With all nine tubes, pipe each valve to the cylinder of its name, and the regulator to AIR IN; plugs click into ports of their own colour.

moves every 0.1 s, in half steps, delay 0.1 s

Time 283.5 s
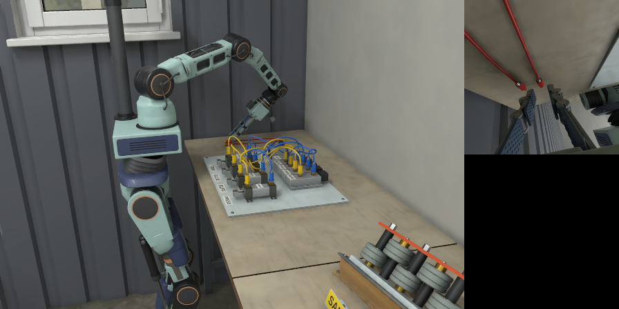C519 R500638707430571488518500402028e505537660

R480530497
R488522498
hold
R500504500
R502500500500500500472
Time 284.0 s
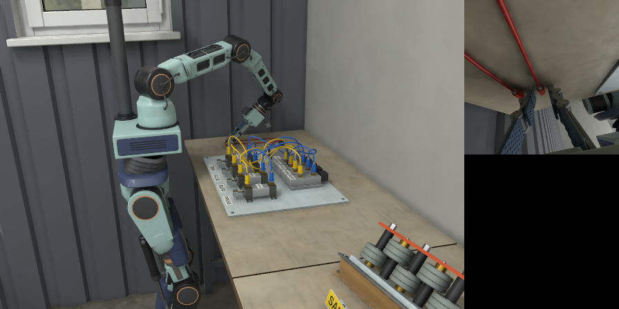C519 R496643707431571488518500402028e504539661

hold
R500500500
hold
hold
hold
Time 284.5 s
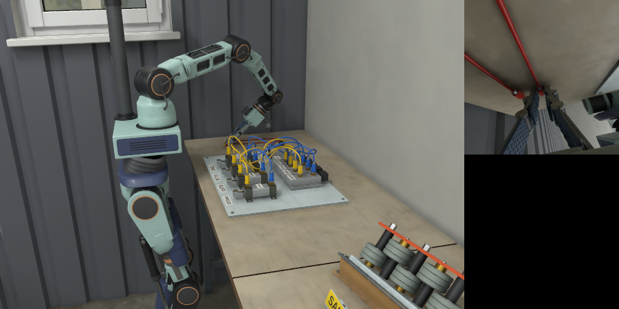C519 R496643707431571487518500402014e505539661

hold
hold
hold
hold
R501478494501502496500
R504454486499508492500
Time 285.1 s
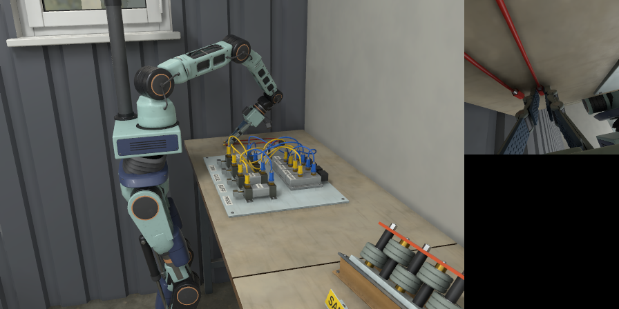C519 R496643707431571488518500402014e505539661

R514430466501520484500
R523418443502532476500
R533414418499544467500
R535418406496550463500
R536420402490552460500
